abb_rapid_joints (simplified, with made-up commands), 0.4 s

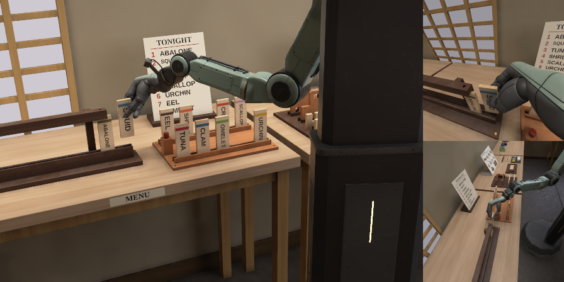R joints -59 20 81 3 -48 48, 407 640 168, -21 60 -78, 92 38 4, 4, tips 19 44 149, 29 65 150, 5 67 150, -16 59 145. Torso joints 826. Camera -1300 333 757, 92 2 -38, 1 -100 -4
MoveAbsJ [-58.8,20.0,81.3,2.5,-47.7,48.5], v10, fine, tool0;
g_MoveTo 3.5;
Set_thumb [19.3,43.6,148.6];
Set_index [28.5,65.3,150.5];
Set_middle [5.2,67.1,149.9];
Set_ring [-16.1,59.5,145.2];
Set_torso [825.9];

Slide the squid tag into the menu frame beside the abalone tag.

MoveAbsJ [-60.0,21.4,75.6,0.9,-43.2,50.3], v80, fine, tool0;
g_MoveTo 0.0;
Set_thumb [21.5,64.2,141.6];
Set_index [26.4,52.3,145.3];
Set_middle [5.5,60.0,146.4];
Set_ring [-16.1,59.4,145.2];
